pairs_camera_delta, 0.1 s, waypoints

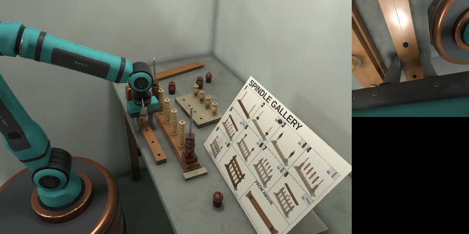R -122 38 1099, 0 79 61, -93 23 -30, 36. Camera 718, 0 -79 -61

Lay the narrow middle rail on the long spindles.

position x=+1 y=-17 z=-13 rotation rx=+0.0 ry=+0.0 rz=-0.1 grip=-36
